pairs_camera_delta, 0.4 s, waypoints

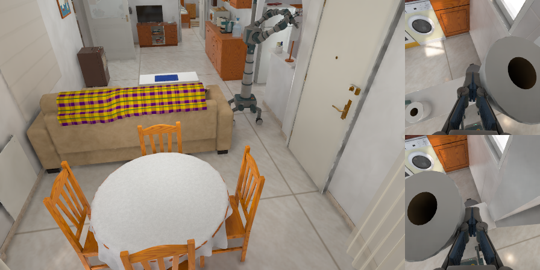R 1230 -1396 3226, 70 61 36, -8 58 -81, 0. L 1243 -1463 3317, 70 64 32, -16 57 -80, 0. Base. Camera 2190, 0 -82 -58

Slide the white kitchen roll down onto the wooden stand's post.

R: position x=-2 y=+2 z=+8 rotation rx=+0.1 ry=-0.5 rz=-0.3 | L: position x=-3 y=+8 z=-2 rotation rx=-0.2 ry=+0.6 rz=+0.4 grip=+1 | base forward=+0 left=+0 turn_left=+0.0
